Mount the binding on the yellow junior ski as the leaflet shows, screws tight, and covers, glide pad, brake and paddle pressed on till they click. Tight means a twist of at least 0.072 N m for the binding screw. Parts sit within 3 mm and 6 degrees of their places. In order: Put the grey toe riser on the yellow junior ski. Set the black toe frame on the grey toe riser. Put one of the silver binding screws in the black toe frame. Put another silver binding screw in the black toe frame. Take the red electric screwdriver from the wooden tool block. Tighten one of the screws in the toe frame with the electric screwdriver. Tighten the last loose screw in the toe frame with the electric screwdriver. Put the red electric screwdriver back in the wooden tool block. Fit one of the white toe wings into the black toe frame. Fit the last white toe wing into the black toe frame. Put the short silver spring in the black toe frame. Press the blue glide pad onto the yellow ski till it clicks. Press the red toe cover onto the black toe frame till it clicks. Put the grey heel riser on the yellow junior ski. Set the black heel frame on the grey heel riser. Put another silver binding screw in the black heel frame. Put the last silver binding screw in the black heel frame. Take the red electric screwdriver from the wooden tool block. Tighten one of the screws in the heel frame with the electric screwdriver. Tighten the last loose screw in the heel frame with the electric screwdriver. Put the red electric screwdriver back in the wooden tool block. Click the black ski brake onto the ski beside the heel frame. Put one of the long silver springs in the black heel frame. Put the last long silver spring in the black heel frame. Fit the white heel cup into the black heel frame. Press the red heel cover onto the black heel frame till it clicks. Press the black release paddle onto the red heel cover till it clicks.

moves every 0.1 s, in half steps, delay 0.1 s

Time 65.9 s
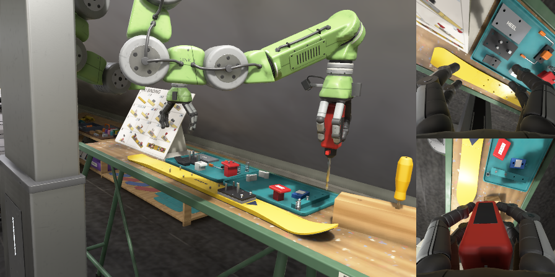C511 R578538472500600499557501582035t519475646i518526646m482526646r482476646e506499455 L474557596500600500594500466094t518555647i518445647m482445647r482555647e424511539

hold
hold
hold
R482500509
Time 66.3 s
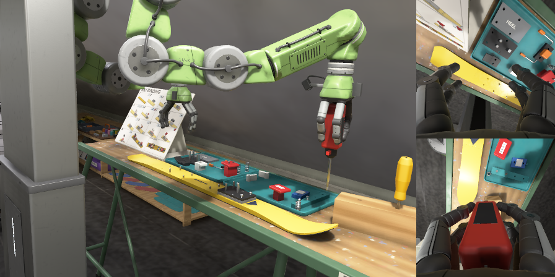C511 R578538470500600500557500582035t519475646i518526646m482526646r482476646e506499455 L474557595500600500594500466094t518555647i518445647m482445647r482555647e424511539

R464502518t499534483i501451471m501451471r501547472
R445506530
R431508544
R418514560i501451471m501451471r501547472
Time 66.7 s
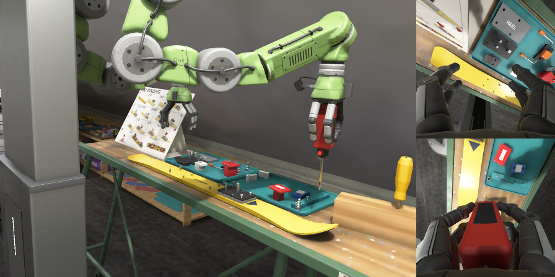C511 R572539474500600500557500582035t519475646i518526646m482526646r482476646e501501455 L474557596500600500594500466094t518555647i518445647m482445647r482555647e424511539

R411516573i501451471m501451471r501547472
R403520573i501451471m501451471r501547472
R396520564i501451471m501451471r501547472
R395518541i501451471m501451471r501547472
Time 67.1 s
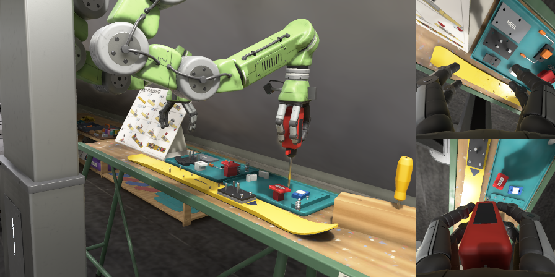C511 R554543488501600499557500582035t518475646i518526646m482526646r482476646e489506455 L474557596500600500594500466094t518555647i518445647m482445647r482555647e424511539

R397516519i501451471m501451471r501547472
R413512500i501451471m501451471r501547472
R433508487i501451471m501451471r501547472
R454506485i501451471m501451471r501547472
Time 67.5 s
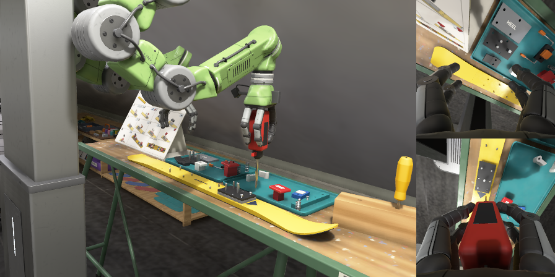C511 R534547494501600499557500582035t518475646i518526646m482526646r482476646e476511449 L474557596500600500594500466094t518555647i518445647m482445647r482555647e424511539

R468504488i501451471m501451471r501547472
R483502493i501451471m501451471r501547472
R493500497i501451471m501451471r501547472
Ri501451471m501451471r501547472
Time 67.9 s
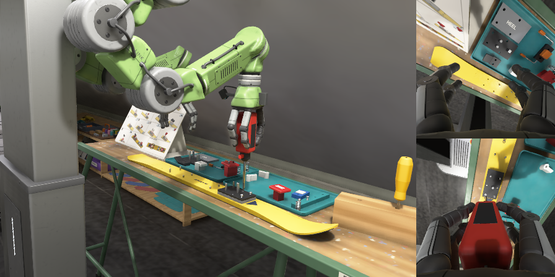C511 R527548491500600500557500582035t518475646i518526646m482526646r482476646e471512445 L474557596500600500594500466094t518555647i518445647m482445647r482555647e424511540

Ri501451471m501451471r501547472
Ri501451471m501451470r501547472
R496504497i501451471m501451470r501547472
R496512497i501451471m501451471r501547472
Ri501451471m501451471r501547472
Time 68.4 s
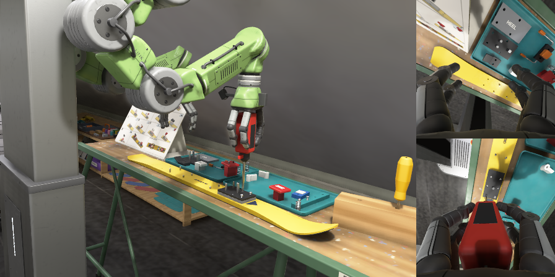C511 R526548491500600500557500582035t518475646i518526646m482526646r482476646e471512445 L474557596500600500594500466094t518555647i518445647m482445647r482555647e424511539

R498502500i501451471m501451471r501547472
Ri501451471m501451471r501547472
Ri501451471m501451471r501547472
Ri501451471m501451471r501547472
Ri501451471m501451471r501547472
R498498500502500500500i501451471m501451470r501547472
R498502500i501451471m501451470r501547472
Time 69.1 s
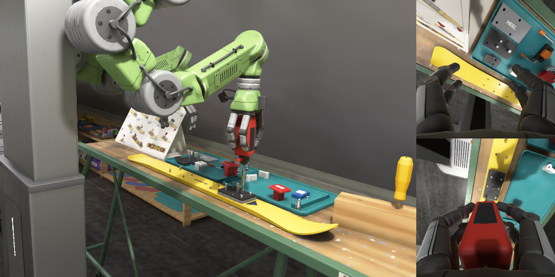C511 R526550491500600500557500582035t518475646i518526646m482526646r482476646e470513445 L474557596500600500594500466094t518555647i518445647m482445647r482555647e424511539

R498504498i501451471m501451470r501547472
R498506498i501451471m501451471r501547472
R500504500i501451471m501451471r501547472
R498502500i501451471m501451470r501547472
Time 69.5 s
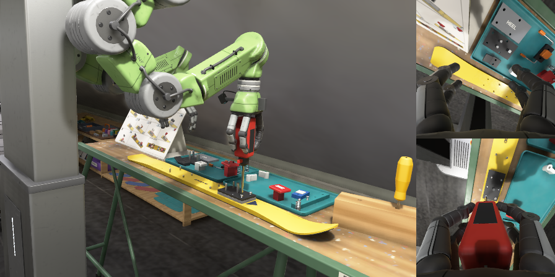C511 R526551491500600500557500582035t518475646i518526646m482526646r482476646e470515445 L474557596500600500594500466094t518555647i518445647m482445647r482555647e424511539

Ri501451471m501451470r501547472
R498498498i501451471m501451470r501547472
Ri501451471m501451471r501547472
Ri501451471m501451471r501547472
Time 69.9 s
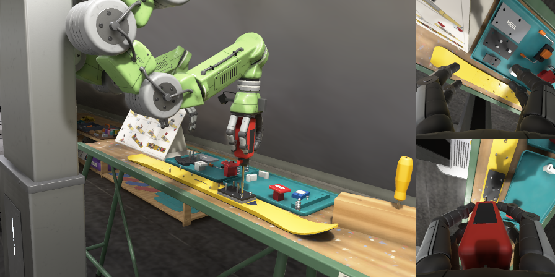C511 R526551491499600500557500582035t518475646i518526646m482526646r482476646e470515445 L474557596500600500594500466094t518555647i518445647m482445647r482555647e424511539

Ri501451471m501451471r501547472
Ri501451471m501451470r501547472
Ri501451471m501451470r501547472
R498500500i501451471m501451470r501547472
R498504500i501451471m501451471r501547472
R498508498i501451471m501451471r501547472
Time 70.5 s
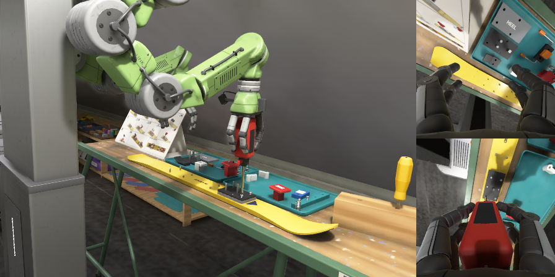C511 R526552491500600500557500582035t518475646i518526646m482526646r482476646e470515445 L474557596500600500594500466094t518555647i518445647m482445647r482555647e424511539

R498510498i501451471m501451471r501547473
Ri501451471m501451471r501547473
Ri501451471m501451471r501547473
Ri501451471m501451471r501547473
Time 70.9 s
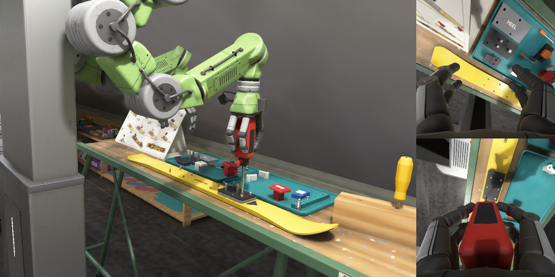C511 R526552491500600500557500582035t518475646i518526646m482526646r482476646e470515445 L474557596500600500594500466094t518555647i518445647m482445647r482555647e424511539

R498510498i501451471m501451471r501547473
Ri501451471m501451471r501547473
R498510498i501451471m501451471r501547473
Ri501451471m501451471r501547473
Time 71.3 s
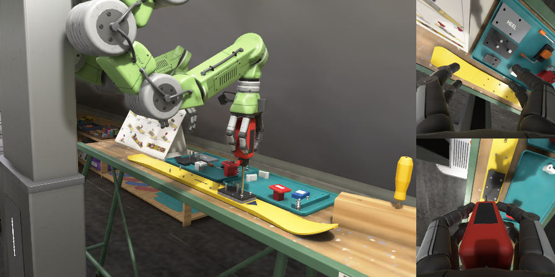C511 R526552491500600500557500582035t518475646i518526646m482526646r482476646e470515445 L474557596500600500594500466094t518555647i518445647m482445647r482555647e424511539

Ri501451471m501451471r501547473
R498510498i501451471m501451471r501547473
Ri501451471m501451471r501547473
R498510498i501451471m501451471r501547473
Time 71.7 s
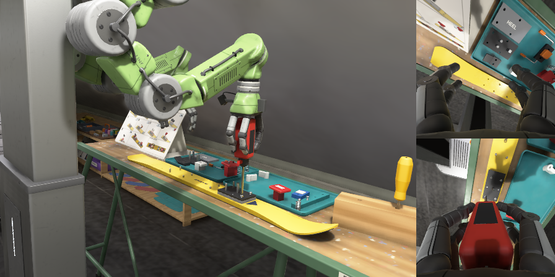C511 R526552491500600500557500582035t518475646i518526646m482526646r482476646e470515445 L474557596500600500594500466094t518555647i518445647m482445647r482555647e424511539

Ri501451471m501451471r501547473
Ri501451471m501451471r501546473
R498510498i501451471m501451471r501546473
Ri501451471m501451471r501547473
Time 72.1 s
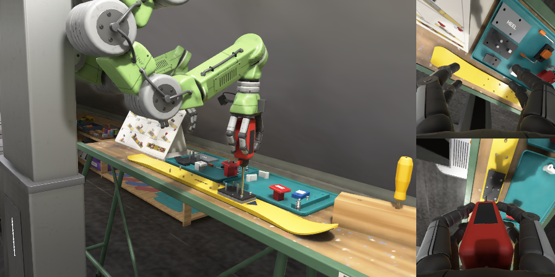C511 R526552491500600500557500582035t518475646i518526646m482526646r482476646e470515445 L474557596500600500594500466094t518555647i518445647m482445647r482555647e424511539

R498510498i501451471m501451471r501546473
Ri501451471m501451471r501546473
R498510498i501451471m501451471r501546473
Ri501451471m501451471r501546473
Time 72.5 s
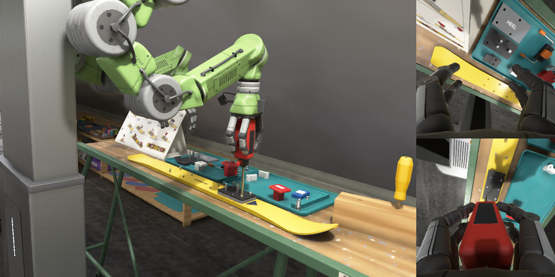C511 R526552491500600500557500582035t518475646i518526646m482526646r482476646e470516445 L474557596500600500594500466094t518555647i518445647m482445647r482555647e424511539

R498512498i501451471m501451471r501546473
Ri501451471m501451470r501546473
R498510498i501451471m501451471r501546474
Ri501451471m501451471r501546474
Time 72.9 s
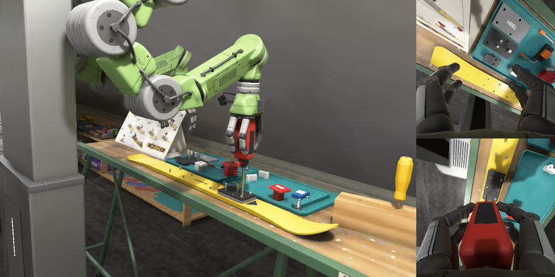C511 R526552492500600500557500582035t518475646i518526646m482526646r482476646e470516445 L474557596500600500594500466094t518555647i518445647m482445647r482555647e424511539

Ri501451471m501451471r501546474
R500510498i501451471m501451471r501546474
R498512498i501451471m501451471r501546474
Ri501451471m501451471r501546474
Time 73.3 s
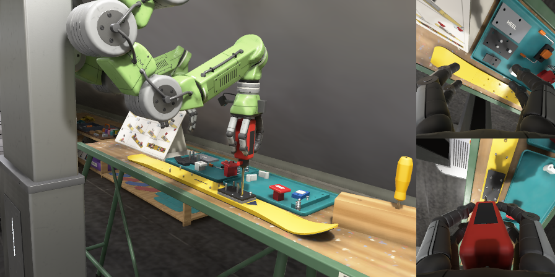C511 R526553492500600500557500582035t518475646i518526646m482526646r482476646e470516445 L474557596500600500594500466094t518555647i518445647m482445647r482555647e424511539

Ri501452471m501451471r501546474
R499510496i501452471m501451471r501546474
Ri501452471m501451470r501545474
Ri501452471m501450470r501545474
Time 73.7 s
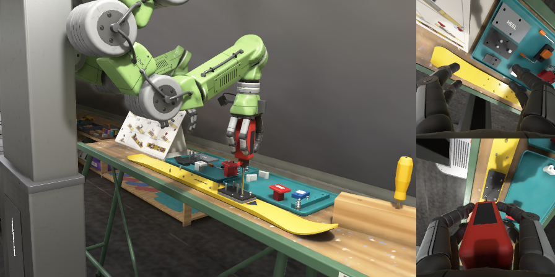C511 R526553492500600500556500583035t518475646i518525646m482527646r482477645e470516445 L474557596500600500594500466094t518555647i518445647m482445647r482555647e424511539

Ri501453472m501450471r501544475
Ri501453472m501450470r501544475
hold
hold
R498502498500496500500
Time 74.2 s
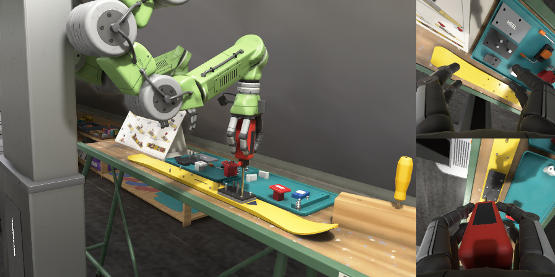C511 R526553492500600500555500583035t518474646i518525645m482527646r482477645e470516445 L474557596500600500594500466094t518555647i518445647m482445647r482555647e424511539

R500492498500488502500
R500488498500490500500
R500484500i501453472m501451470r501546474
R496482499
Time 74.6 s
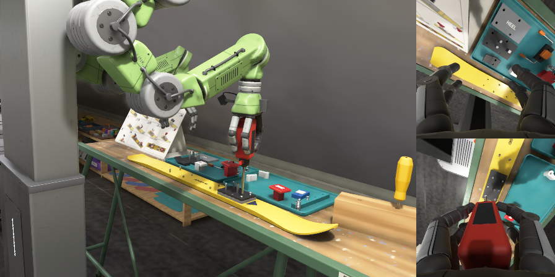C511 R527552491499600500550500587035t518475646i518525646m482526646r482476646e471514445 L474557596500600500594500466094t518555647i518445647m482445647r482555647e424511539

R496482499
R496482497
R498484498
R500488500
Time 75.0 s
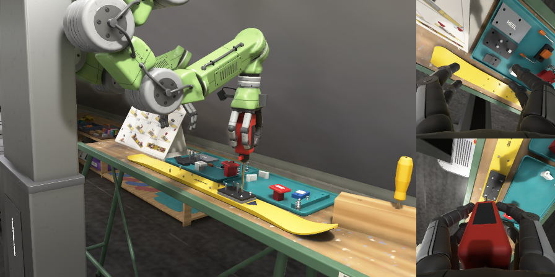C511 R526548491500600500550500587035t518475646i518525646m482526646r482476646e471512445 L474557596500600500594500466094t518555647i518445647m482445647r482555647e424511539

R500494500
hold
hold
R507498505
R518498514
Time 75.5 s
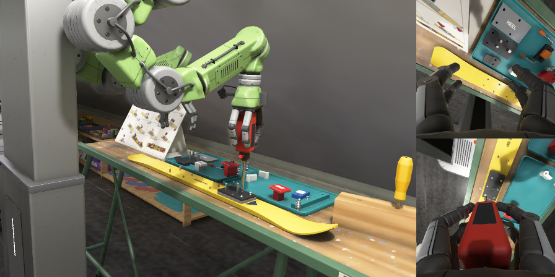C511 R526548492499600500550500587035t518475646i518525646m482526646r482476646e471511445 L474557596500600500594500466094t518555647i518445647m482445647r482555647e424511539

R525500521
R527504521
R521508516
R514510511
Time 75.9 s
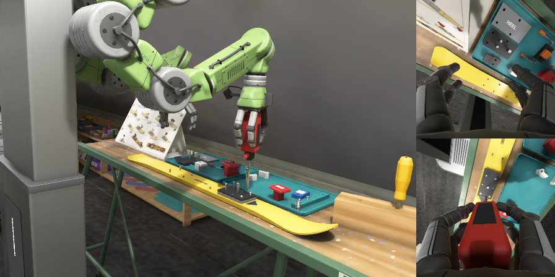C511 R531548495499600500550501587035t518475646i518525646m482526646r482476646e476512449 L474557596500600500594500466094t518555647i518445647m482445647r482555647e424511539

R505506505500500498500
hold
hold
hold
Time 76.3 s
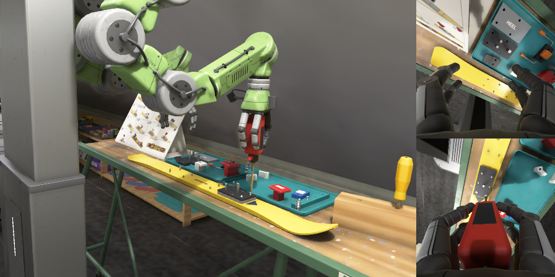C511 R533550497500600500550500587035t518475646i518525646m482526646r482476646e477513451 L474557596500600500594500466094t518555647i518445647m482445647r482555647e424511539

hold
hold
hold
R496498497
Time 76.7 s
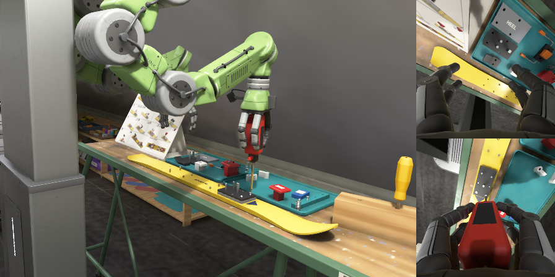C511 R533550497500600500550500587035t518475646i518525646m482526646r482476646e477514451 L474557596500600500594500466094t518555647i518445647m482445647r482555647e424511539

R496500497
R496504497
R498506500e500498500
R498504500e500496500
